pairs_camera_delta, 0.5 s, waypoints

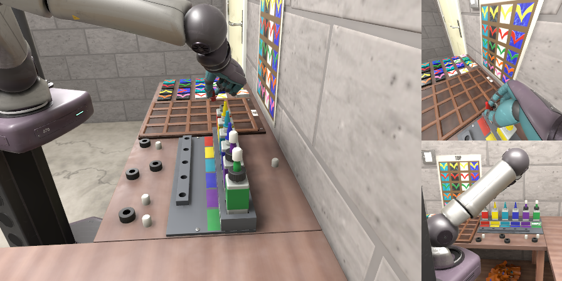R 8 -118 706, -31 55 77, 79 -31 53, 0, tips 16 36 125, 17 58 125, 7 45 63, -10 43 56, -22 42 51. Base. Camera 370, -4 -88 -47

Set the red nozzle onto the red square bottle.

position x=+27 y=+4 z=+12 rotation rx=+11.3 ry=+2.3 rz=+9.9 grip=-1 thumb thumb_x=+2 thumb_y=+14 thumb_z=-5 index index_x=+1 index_y=-14 index_z=-5 middle middle_x=+0 middle_y=+0 middle_z=+0 ring ring_x=+0 ring_y=+0 ring_z=+0 little little_x=+1 little_y=-1 little_z=+0
